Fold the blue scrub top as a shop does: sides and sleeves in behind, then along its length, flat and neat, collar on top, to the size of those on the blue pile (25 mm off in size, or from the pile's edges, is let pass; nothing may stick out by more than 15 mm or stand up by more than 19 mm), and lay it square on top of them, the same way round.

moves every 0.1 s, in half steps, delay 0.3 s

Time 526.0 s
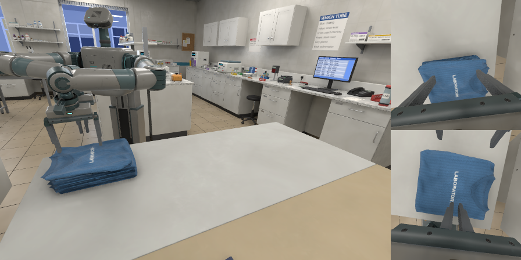C523 R372595458508599491410503457014e283521477 L393593414495598517410503457128e457529462

hold
hold
hold
B498503500
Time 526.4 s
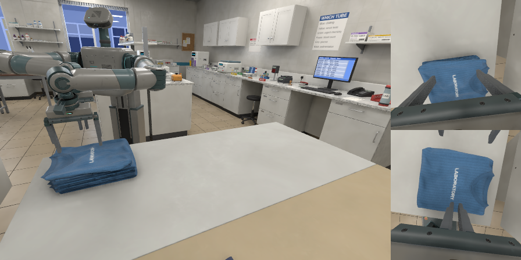C523 R371594460508599490410504457014e281520477 L393593414495598517410503457128e457530462

B491513500
B481526499
R507496507 B473537499
B469543500
B470542500
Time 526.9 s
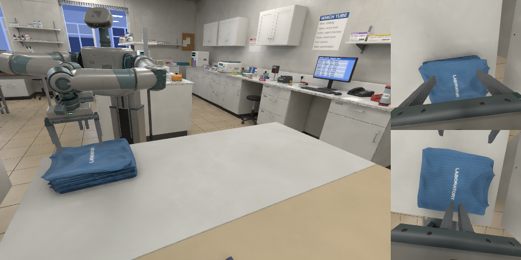C523 R373594461509599491410504457014e287520480 L396594415496598517410504457128e463529465

B475534500
B485521500
hold
hold
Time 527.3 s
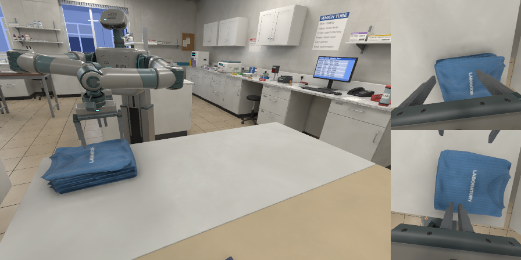C523 R395593472508599490410503457014e306520489 L417593425495599516410502457128e482529474

hold
hold
hold
hold
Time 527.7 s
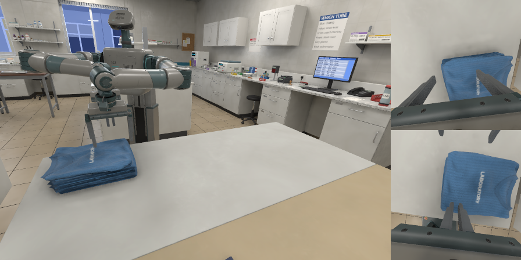C523 R397594473508599490410503458014e307520490 L419593426495598517410503457128e483530474

hold
hold
hold
hold
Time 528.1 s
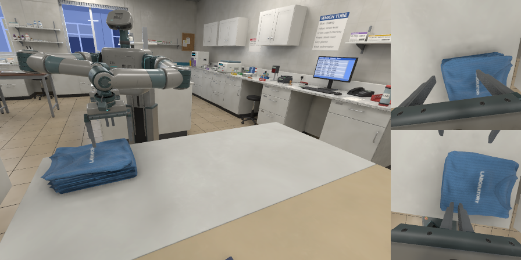C523 R398593473508599490410503457014e308520490 L420593427495598517410503457128e484529475

hold
hold
hold
R497504501500500500540 L496504502498500499500
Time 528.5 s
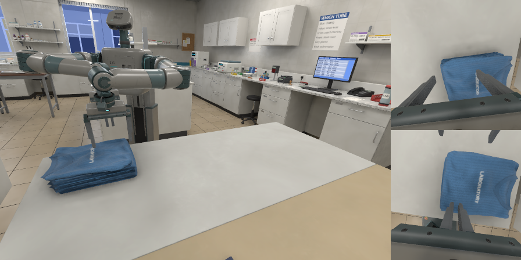C523 R397594473508599490410504458014e307520490 L419593426495598517410503457128e484530475

R497510498502500501540 L494510501
R495518497502500501540 L493516503496500499500
R496522495503500502540 L493520503494500498500
R497526493503500502540 L493526503494500498500
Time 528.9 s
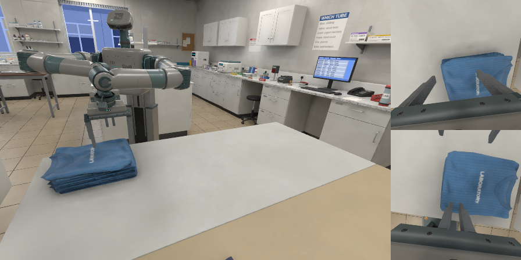C523 R397594473508599490410503458050e308521490 L420594426496599516410503457128e484530475

R497528493502500504535 L492528502492500497500
R497532491504500505500 L490532500492500497500
R495534489 L490534500492500497500
R495536489505500503500 L492536502491500499500
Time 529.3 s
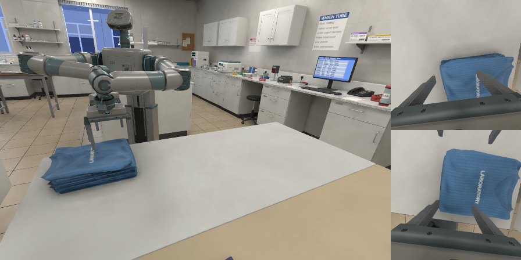C523 R397598472507599492409503458117e309523490 L419598426496599514410503457128e484532475

R495536489505498503500 L489536502491500499500
R495536489505498503500 L492536502491500499500
R497536491504498505500 L490536500492500497500
R497534491 L492536502492500497500
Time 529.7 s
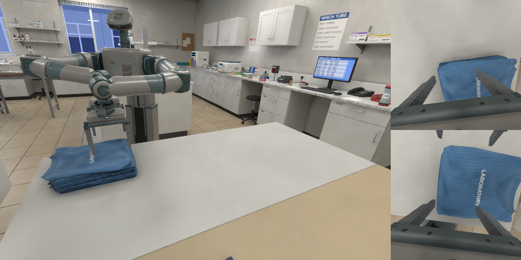C523 R396604470505600495410502457128e311527489 L417604426498600509410502456128e484534475

R496534492502500504500 L489532502492502497500
R494530491502500504500 L492530502492502497500
R496526492503500502500 L492526502494500498500
R497522493503500502500 L492522502494500498500
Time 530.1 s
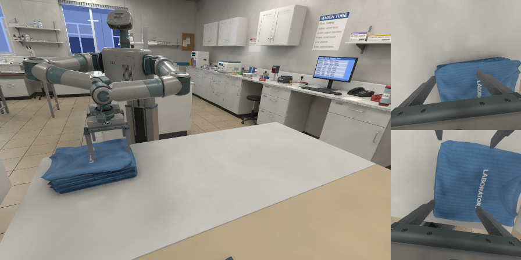C523 R396610468502600497410501457128e313530489 L416610426499600505410501456128e484537475

R498518496 L493518503
R498512499 L496512502496500499500
hold
hold
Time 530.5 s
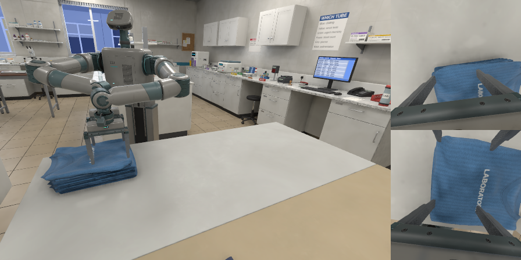C523 R396614466501600499410500457128e314532489 L415614426500600502410501457128e483539475

hold
hold
R499502502 L498502503
R499508502 L498506503
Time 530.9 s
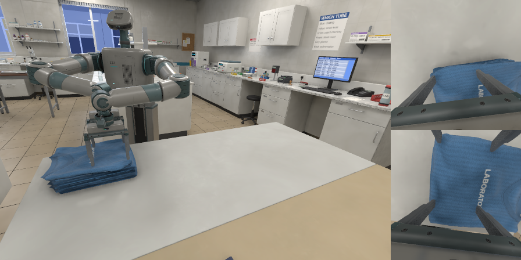C523 R396616466500600500410500457128e315534489 L415616426500600500410500457128e483540476

R499512502 L498510503
R497514501 L499512502
R497512501 L499514502
R498514503 L499514502
R498514503 L499514502
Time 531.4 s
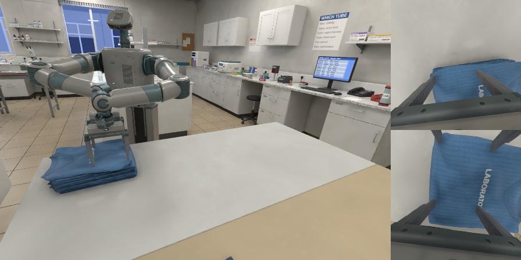C523 R396617466500600500410500457128e315535489 L415617426500600500410500457128e483541476

R498514503 L498512503
R499512502 L498512503
R499512502 L498512503
R499514502 L499512502
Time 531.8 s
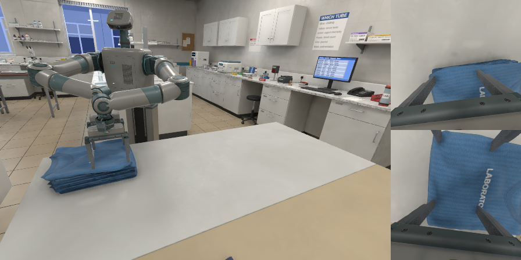C523 R395620466500600500410500457128e315536489 L415620425500600500410500457128e483542476

R499514502 L499512502
R498514503 L497514501
R498514503499500502500 L498514503
R498512503 L498512503
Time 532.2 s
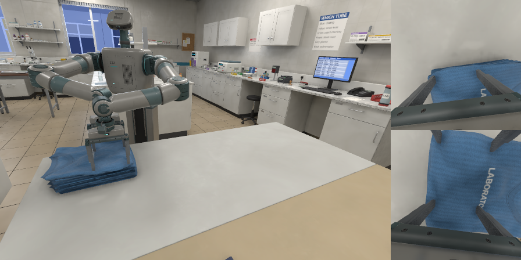C523 R395622466500600500410500457128e315538490 L415622425500600500410500457128e483543476

hold
L499508502
R497498501 L499498502
hold
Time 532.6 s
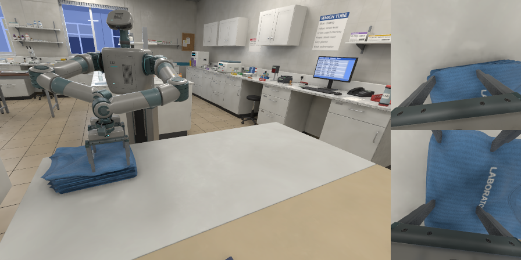C523 R396624466500600499410500457128e316538490 L414623425500600500410500457128e482544476

hold
hold
hold
hold
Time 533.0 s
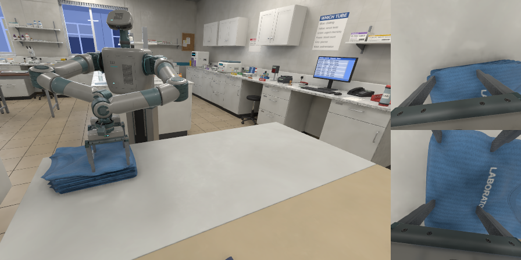C523 R396623465500600499410500457128e316538490 L414623425501600500410501457128e482544476

R496490502 L499488502
R496476502 L501476503
R496460502 L501460503
R498446503501500498500 L501448503
R497438505 L498438503502500501500
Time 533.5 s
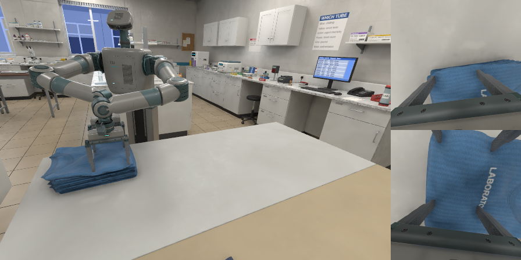C523 R395622465500600500410500457128e316537490 L415622425500600500410500457128e482543476

R495436504499500497500 L495436504
R491434503495500497500 L491434503506500502500
R485434504495500494500 L484432502508500503500
R476434503495500494500 L477434501509500501500
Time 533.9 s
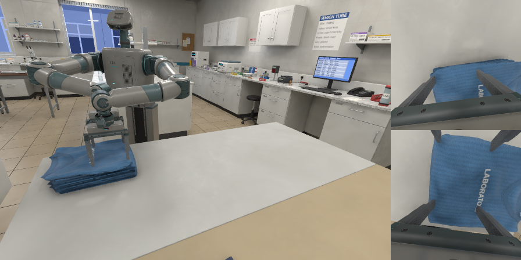C523 R395615466500600500410500457128e314534489 L415615425500600500410500457128e483540476

R468436505495500494500 L471436504509500501500
R463440504495500494500 L465440505509500501500
R461444505492500494500 L462444503509500501500
R461452505493500496500 L459448504509500501500
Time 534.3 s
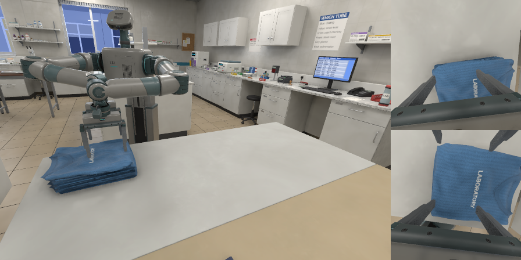C523 R392603466504600496410502457128e308526490 L412603425499600505410501457128e480534474

R461456505493500496500 L460456502507500500500
R463464504496500495500 L463464504506500502500
R468472505 L469472503504500501500
R479482503 L478482504
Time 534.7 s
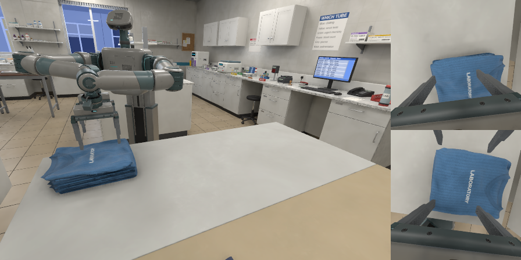C523 R386595466507599492410503457128e299521492 L406595426498599510410502457128e474530471

R489490502498500499500
hold
hold
hold
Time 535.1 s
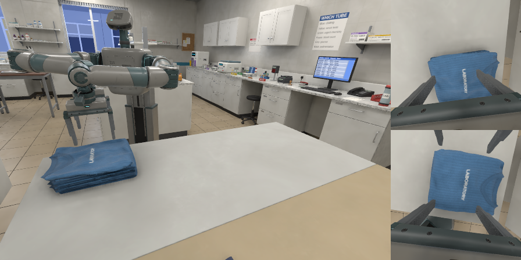C523 R382591466508599491410504457128e295520493 L402591426498599512410503457128e471529470

B499501500
R498498503 B495507500
B486519500
L504496505 B477532499
B471541499
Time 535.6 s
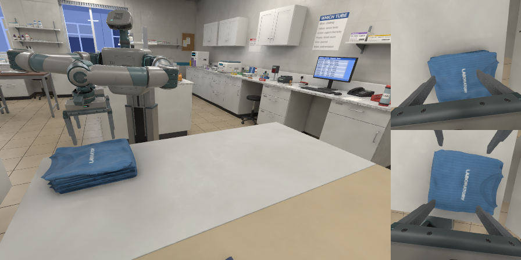C523 R382591466509599491410504457128e295519494 L402591426498599512410503457128e471529471

B470542500
B473537500
B481527499
B491513499
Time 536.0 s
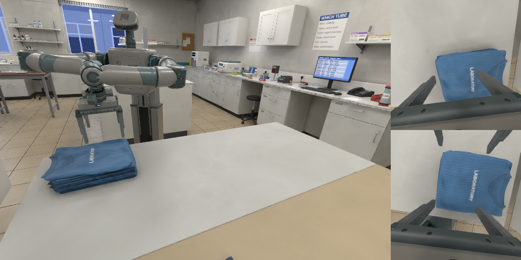C523 R397591474509599491410504457128e312519502 L417591433498599512410503457128e489529479

hold
hold
hold
hold
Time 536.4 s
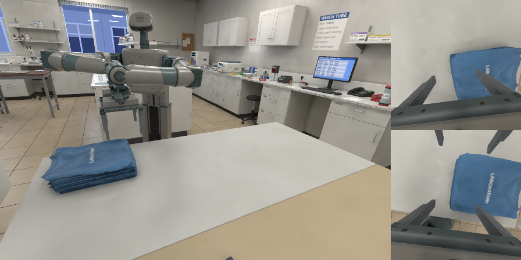C523 R409591479508599491410503457128e320520506 L428591439497599512410502457128e495529482

hold
hold
hold
hold
